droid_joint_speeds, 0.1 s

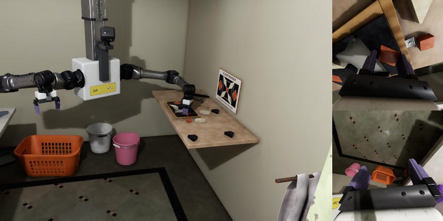R joints 154 84 -135 112 102 -106 27, 379 -493 1047, 0 0 -100, 0 -100 0, 94. L joints 73 65 -73 92 83 -91 53, 524 445 864, 0 -1 -100, 45 -89 0, 52. Torso joints 223. Base. Camera 1777 -921 1636, -68 63 -39, 66 75 6

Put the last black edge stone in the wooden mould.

[0.00, 0.01, 0.00, 0.00, 0.00, -0.01, -0.01, 0.00, -0.04, 0.39, 0.09, 0.02, 0.10, -0.03, -0.28, 0.68, 0.000, 0.000, 0.000, 0.00]
